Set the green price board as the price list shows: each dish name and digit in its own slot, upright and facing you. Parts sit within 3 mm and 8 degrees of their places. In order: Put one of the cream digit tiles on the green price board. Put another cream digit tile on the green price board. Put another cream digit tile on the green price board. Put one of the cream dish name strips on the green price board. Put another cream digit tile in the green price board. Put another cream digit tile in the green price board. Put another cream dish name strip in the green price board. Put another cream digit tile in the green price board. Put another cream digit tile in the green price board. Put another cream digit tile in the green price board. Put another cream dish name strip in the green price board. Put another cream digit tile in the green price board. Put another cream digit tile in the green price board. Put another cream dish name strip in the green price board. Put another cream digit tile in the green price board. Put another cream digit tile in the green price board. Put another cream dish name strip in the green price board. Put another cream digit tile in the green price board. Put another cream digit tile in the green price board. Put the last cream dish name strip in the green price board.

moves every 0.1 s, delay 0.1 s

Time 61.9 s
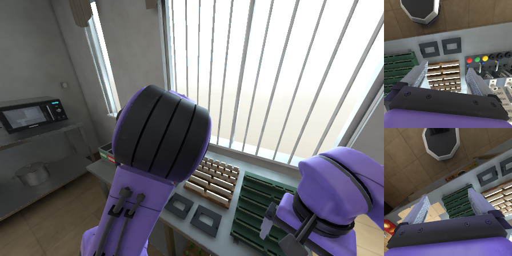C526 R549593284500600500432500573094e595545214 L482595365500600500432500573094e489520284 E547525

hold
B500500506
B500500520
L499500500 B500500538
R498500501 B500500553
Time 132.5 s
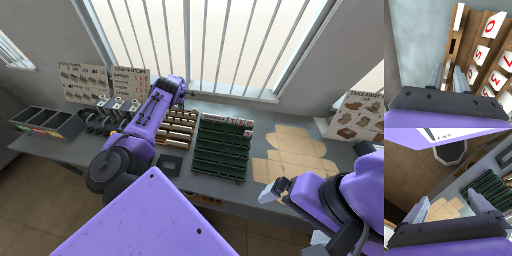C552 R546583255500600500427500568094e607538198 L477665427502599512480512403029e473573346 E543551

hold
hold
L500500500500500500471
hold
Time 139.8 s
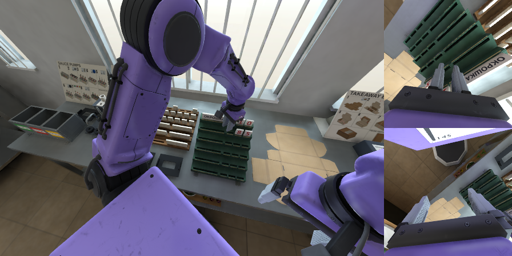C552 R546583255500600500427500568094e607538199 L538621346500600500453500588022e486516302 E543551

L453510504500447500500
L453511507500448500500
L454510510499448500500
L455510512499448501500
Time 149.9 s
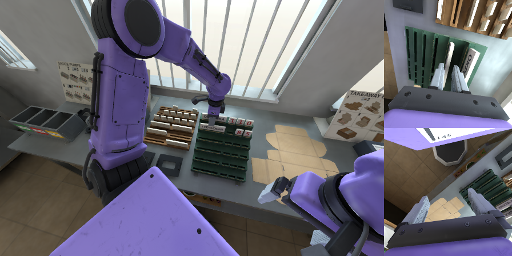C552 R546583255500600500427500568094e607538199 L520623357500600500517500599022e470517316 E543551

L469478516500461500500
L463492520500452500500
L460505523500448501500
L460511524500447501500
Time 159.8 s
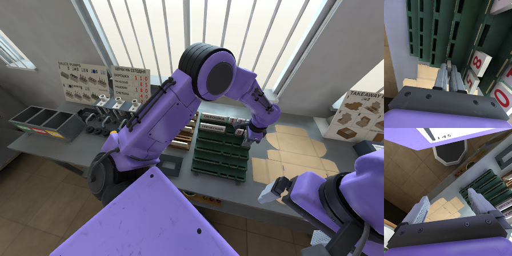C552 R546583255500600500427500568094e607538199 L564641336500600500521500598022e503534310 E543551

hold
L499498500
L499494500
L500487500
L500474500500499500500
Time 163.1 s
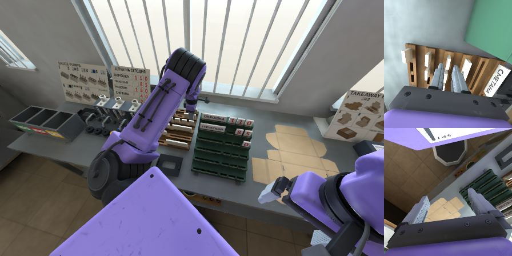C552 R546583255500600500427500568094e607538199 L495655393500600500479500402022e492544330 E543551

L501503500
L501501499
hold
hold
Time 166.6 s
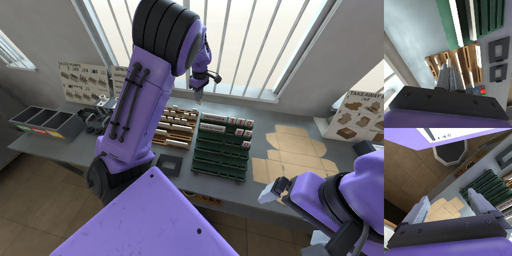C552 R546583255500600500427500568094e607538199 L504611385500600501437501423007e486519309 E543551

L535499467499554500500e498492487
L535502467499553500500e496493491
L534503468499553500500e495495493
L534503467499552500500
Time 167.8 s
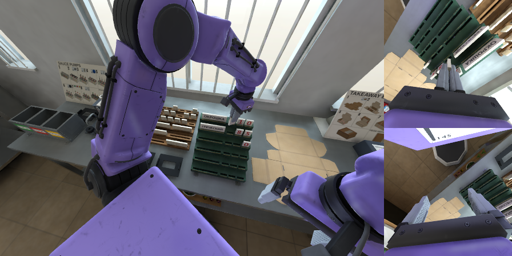C552 R546583255500600500427500568094e607538199 L544610347500600500470499595007e485516304 E543551

L522538479499535499500
L514543486500523499500
L506542493500511499500
L502536497
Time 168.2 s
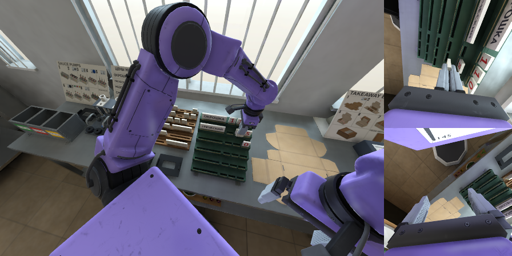C552 R546583255500600500427500568094e607538199 L554623338500600500518501598007e491522309 E543551

L500526500
L499516500
L499508500
hold
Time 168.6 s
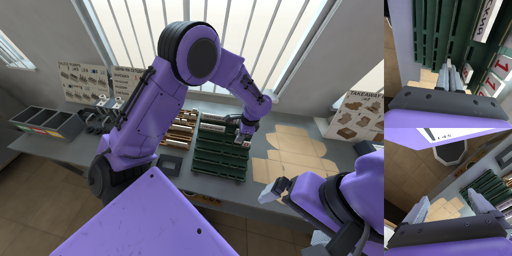C552 R546583255500600500427500568094e607538199 L554634338500600500521500598007e495526311 E543551

hold
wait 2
L500501501
L500503501
L500506500
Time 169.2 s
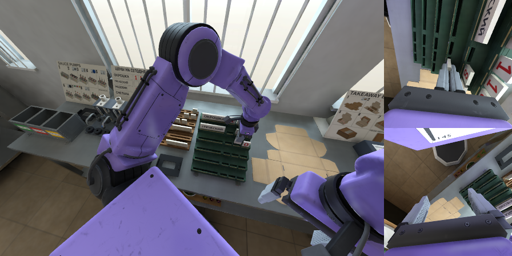C552 R546583255500600500427500568094e607538199 L554635338500600500521500598007e495527311 E543551

L500507500
L500507500
L500506500
L500506500
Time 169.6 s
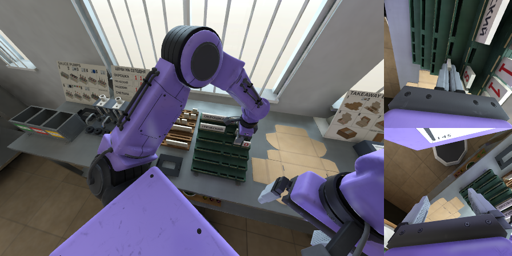C552 R546583255500600500427500568094e607538199 L554637338500600500521500598007e496528312 E543551

L500506500
L500507500
L500507500
L500505500
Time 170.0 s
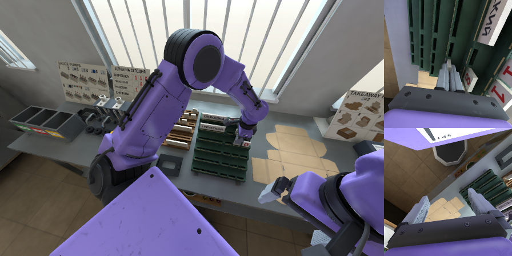C552 R546583255500600500427500568094e607538199 L554640338500600500521500598007e497529312 E543551

hold
hold
L499501500500500500515
hold
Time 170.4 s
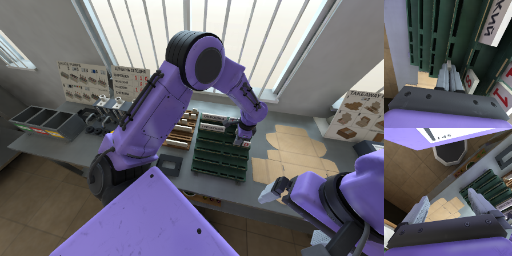C552 R546583255500600500427500568094e607538199 L554641338500600500521500598007e498530312 E543551

hold
hold
L500499499
L500494499
L500487500
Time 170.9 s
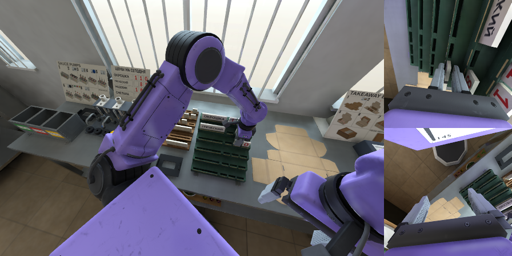C552 R546583255500600500427500568094e607538199 L554641338500600500521500598022e497530312 E543551

L496477500500498500500
L490470501500494500500
L475471502500485500500
L458478504500475500500
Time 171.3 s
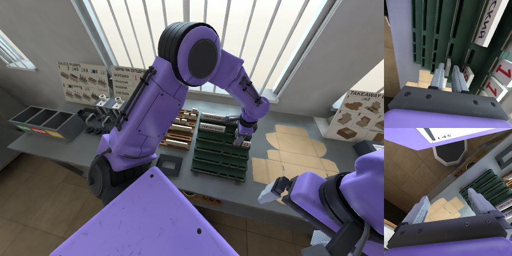C552 R546583255500600500427500568094e607538199 L553634338500600500518500598022e494525310 E543551

L441489505500465501500
L430498506500459501500
L423506506500455501500
L421510508500453500500
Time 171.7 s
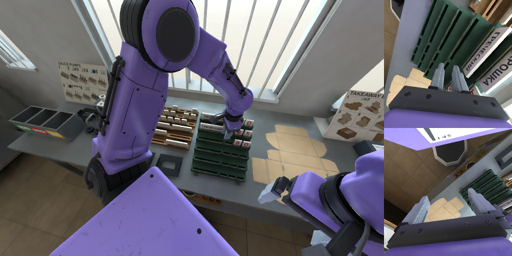C552 R546583255500600500427500568094e607538199 L533628340500600500479500598022e483516305 E543551

L421512511500452500500
L422512515500451500500
L424513521499449501500
L425513527499448501500
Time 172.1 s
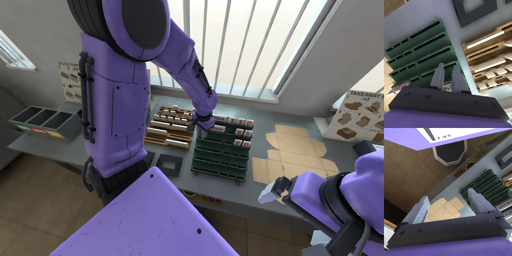C552 R546583255500600500427500568094e607538199 L508632343501600500432500573022e474511302 E543551

L428513535500448501500
L431513541500448501500
L435513547500449502500
L438513552500449502500
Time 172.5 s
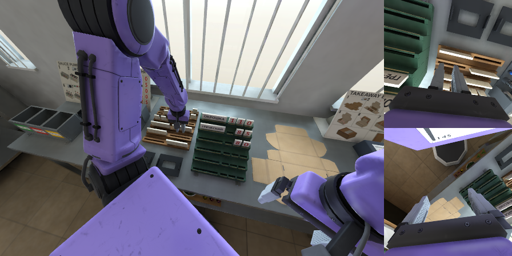C552 R546583255500600500427500568094e607538199 L478637355501600499400501507022e469513309 E543551

L443513558501450502500
L447513561501451501500
L451512562501453501500
L454512561501455501500
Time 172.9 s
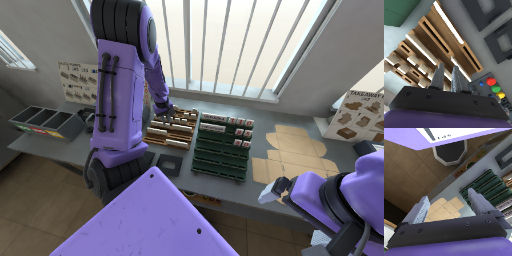C552 R546583255500600500427500568094e607538199 L457642375501600499416500446022e466522323 E543551

L459512557501460501500
L464513551501465501500
L470514542501470501500
L476515534501476501500
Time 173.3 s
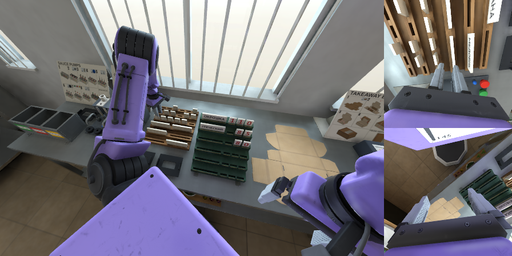C552 R546583255500600500427500568094e607538198 L442646396501600499455499411022e462537336 E543551

L484517523501484501500
L490518514501490501500
L495516507
L498513502
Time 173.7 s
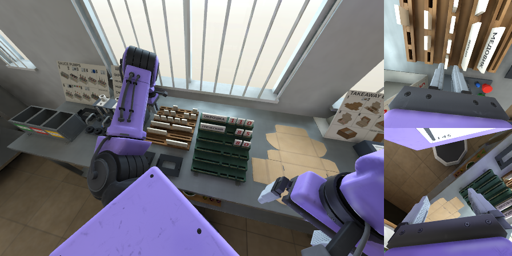C552 R546583255500600500427500568094e607538198 L435652405500600499476499403022e459548342 E543551

L500507501
L500503500501500500500
L500501500
hold
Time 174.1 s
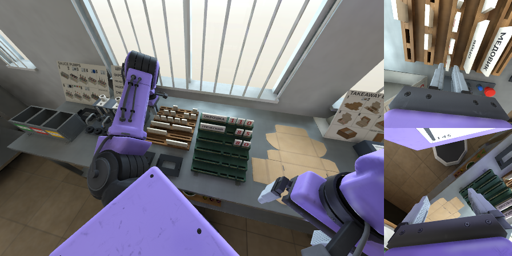C552 R546583255500600500427500568094e607538199 L434656406500600500479500402022e459551344 E543551

hold
L500505500
L499511500
L499518500
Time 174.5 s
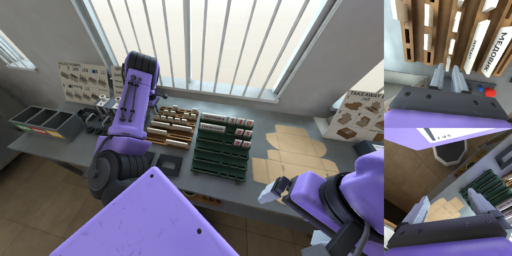C552 R546583255500600500427500568094e607538199 L434657406500600500479500402022e458551344 E543551

L499522500
L500520500
L500514500
L500507500
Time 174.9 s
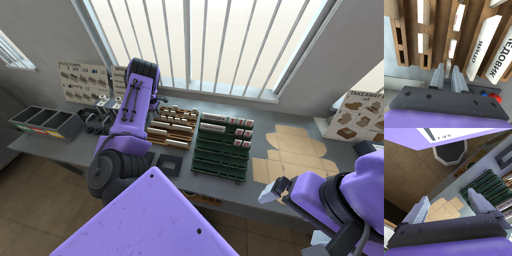C552 R546583255500600500427500568094e607538198 L434665406500600500479500402022e458556345 E543551

hold
hold
hold
L500499500500500500478
hold
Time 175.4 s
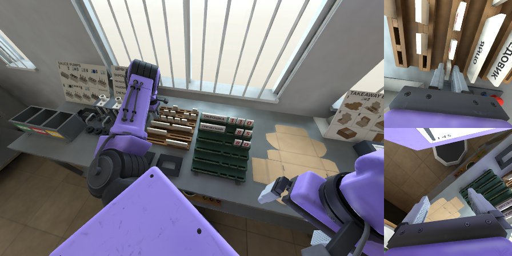C552 R546583255500600500427500568094e607538199 L434666406500600500479500402022e457557346 E543551

L500500500
hold
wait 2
L500494500
L500487500
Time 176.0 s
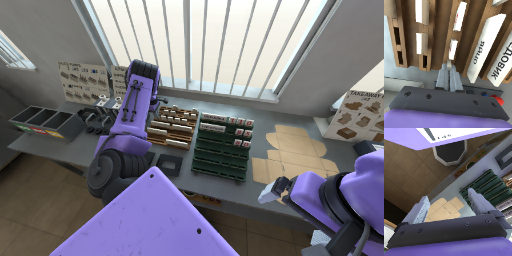C552 R546583255500600500427500568094e607538199 L434666406500600500479500402007e457557346 E543551

L501475499e506483495
L502464496500502500500
L509455486500510500500
L516452474499519500500
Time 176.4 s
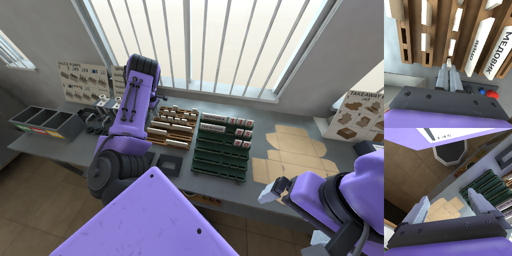C552 R546583255500600500427500568094e607538198 L434658406500600500479500402007e459552344 E543551

L526456459499530500500
L532464448499538500500
L537475440499544500500
L540482436499547500500
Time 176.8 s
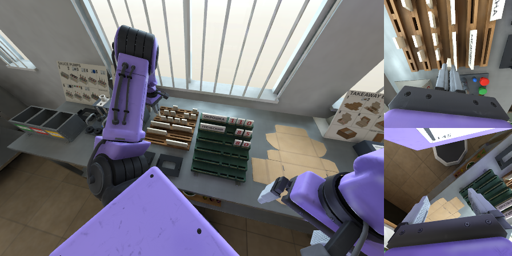C552 R546583255500600500427500568094e607538199 L443642393500600501447501415007e463532333 E543551

L543487436499549500500
L546489438499550500500
L551490443499551500500
L555489448499552501500
